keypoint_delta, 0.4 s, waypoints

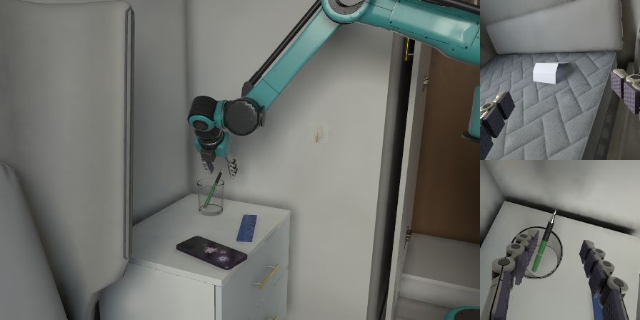R -50 336 1176, 13 73 67, 94 11 -31, 56. L 399 72 404, -95 29 -15, -11 14 98, 116. Camera 468, 0 25 97, 100 -1 0

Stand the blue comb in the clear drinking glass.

R566491484476549428481538443 L500500500
